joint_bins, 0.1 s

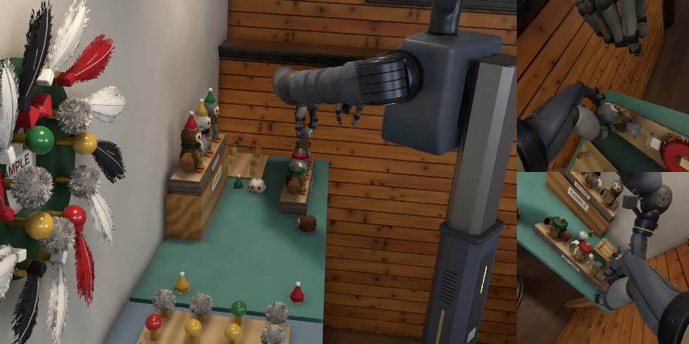R joints 64 74 -76 126 72 -49 10, 440 -219 208, 0 0 -100, 71 71 0, 14, tips 14 26 125, 15 68 125, 6 43 74, -10 41 66, -21 39 59. L joints 73 -9 -83 39 101 -59 -53, 575 -170 150, -2 0 -100, 3 100 0, 41, tips 15 -17 124, 24 -73 126, 6 -73 125, -10 -43 56, -22 -42 51. Torso joints 785. Base. Camera -635 1416 775, 62 -69 -37, -73 -68 5

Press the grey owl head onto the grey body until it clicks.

128 128 128 128 128 128 128 38 128 128 128 128 128 128 128 128 128 128 128 128 128 128 128 127 127 128 126 128 128 127 67 130 116 121 127 134 125 127 134 125 128 128 128 128 128 128 128 128 128 128
